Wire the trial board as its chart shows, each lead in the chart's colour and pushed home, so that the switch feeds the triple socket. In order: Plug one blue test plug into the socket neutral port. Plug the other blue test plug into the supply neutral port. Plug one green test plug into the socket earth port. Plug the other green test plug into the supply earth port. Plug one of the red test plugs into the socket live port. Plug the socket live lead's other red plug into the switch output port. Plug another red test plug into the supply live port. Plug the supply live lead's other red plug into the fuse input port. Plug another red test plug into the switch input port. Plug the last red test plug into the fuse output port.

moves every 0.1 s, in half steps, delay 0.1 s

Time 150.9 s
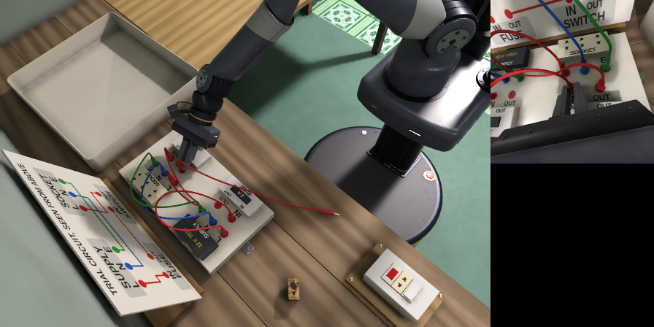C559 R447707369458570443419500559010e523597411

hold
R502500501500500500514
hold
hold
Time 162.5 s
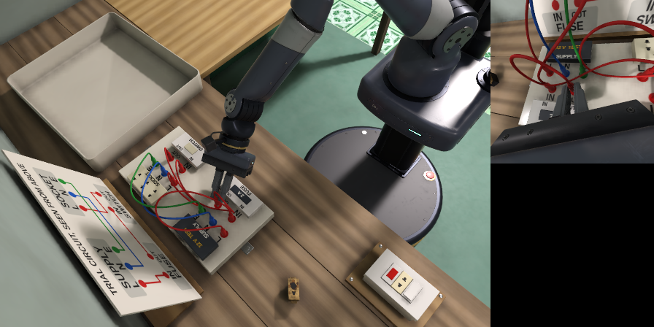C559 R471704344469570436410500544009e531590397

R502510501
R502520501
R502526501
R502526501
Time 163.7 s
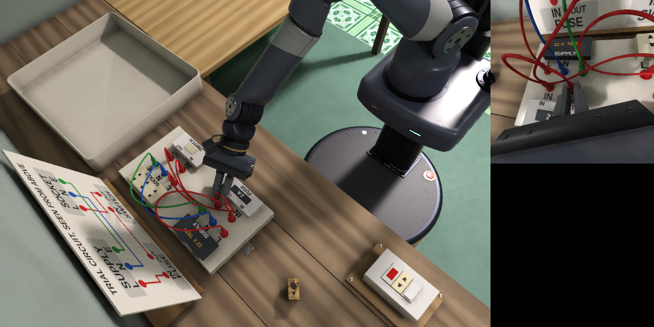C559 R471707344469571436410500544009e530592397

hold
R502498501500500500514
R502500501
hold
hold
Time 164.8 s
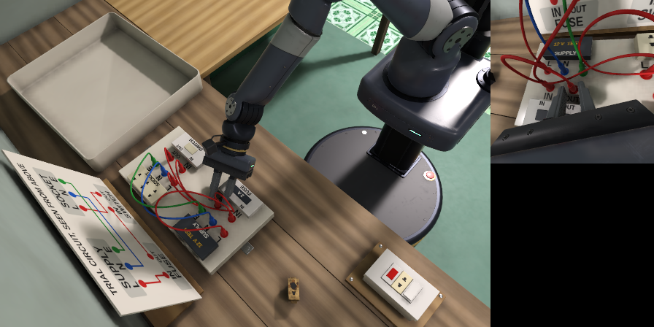C559 R472706345469571437410500544023e530592396

R533436565
R534444568
R536448572
R537448573
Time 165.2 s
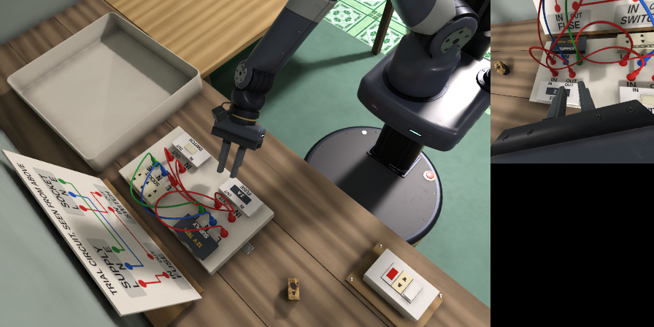C559 R478694359469571436410500544023e538580405

R536448572
R533454565
R521472541
R508490516
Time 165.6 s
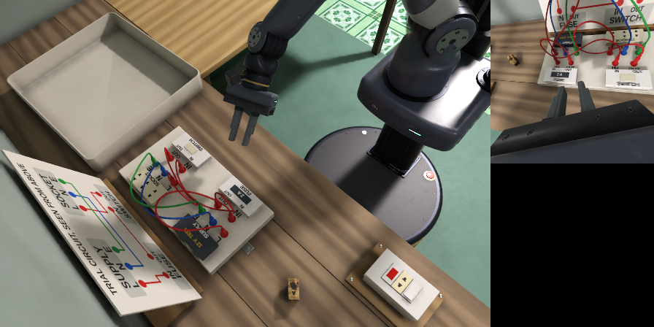C559 R486683373469571436410500544023e548570415

hold
hold
hold
hold
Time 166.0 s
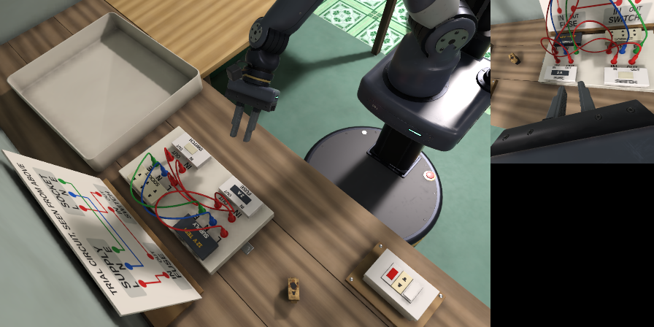C559 R486683374469571436410500544023e549569416

R500500500
hold
R500500500
hold
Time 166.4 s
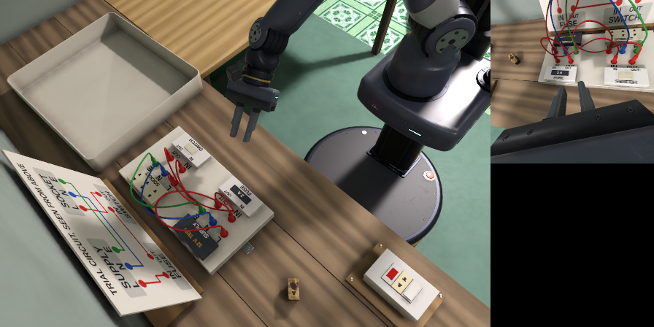C559 R486683374469571436410500544023e549569416

hold
hold
hold
hold
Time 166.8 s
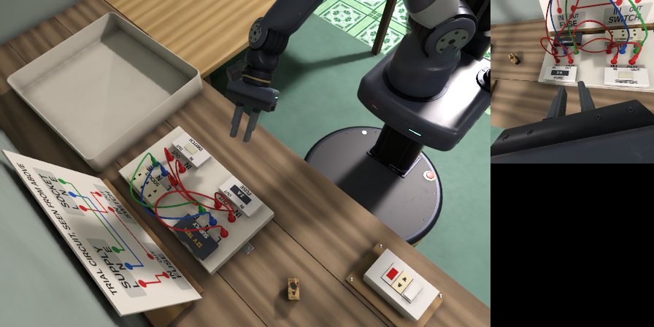C559 R486683374469571436410500544023e549569416

done
